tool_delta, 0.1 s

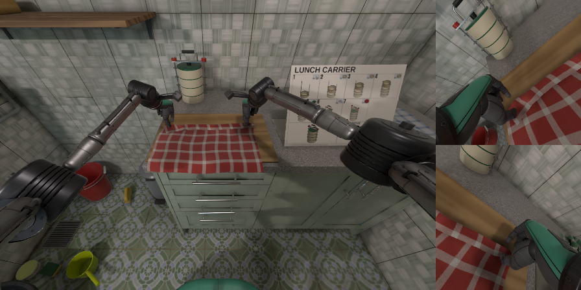R 124 415 591, 0 100 0, 0 0 100, 16, tips 15 26 124, 15 68 126, 7 44 74, -10 40 66, -22 39 60. L -209 410 575, 1 100 2, -7 2 -100, 16, tips 15 -25 124, 15 -69 125, 7 -44 74, -10 -40 66, -21 -39 59. Base. Head 0 40. Camera 1362, 0 69 72, 100 0 0

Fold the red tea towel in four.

R500500483495500500501t500499500i499500500m500500500r500500500l500500500 L500501484505500498501t500500499i500500500m500500500r500500500l500500500 B500500500 E500500
